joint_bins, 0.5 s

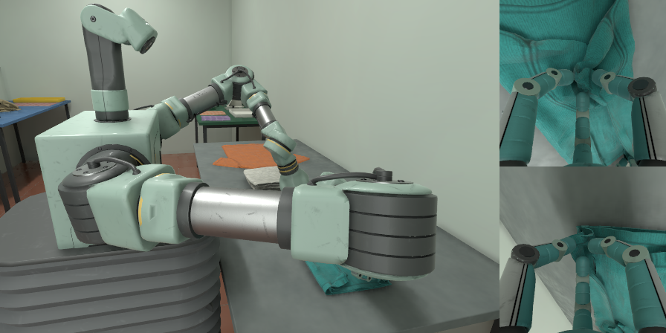R joints 99 37 -112 116 -152 81 111, 573 -164 41, 58 0 -81, -59 68 -42, 17, tips 0 -18 146, 14 8 146, -14 8 145. L joints 117 26 -133 116 -125 61 92, 529 140 40, 40 0 -91, 89 21 40, 26, tips 0 21 147, 18 -10 147, -18 -11 147. Torso joints 259. Base. Camera 153 -646 473, 22 92 -32, 97 -23 2

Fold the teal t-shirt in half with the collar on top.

145 117 128 100 189 122 57 71 128 124 128 132 130 128 125 130 128 124 130 148 98 169 146 60 75 128 133 128 133 125 128 124 125 128 128 128 128 128
